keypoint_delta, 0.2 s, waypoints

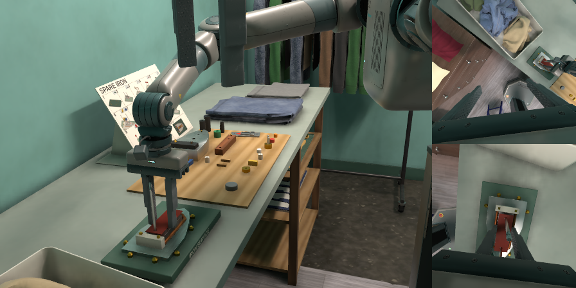R -144 502 855, -1 100 -3, -93 0 36, 39. L -15 95 526, 0 100 0, -41 0 91, 128. Base. Camera 565, -2 35 94, 100 4 0

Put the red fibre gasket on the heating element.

R500504500494500503503500499 L500500500501500501499500500 B500500500
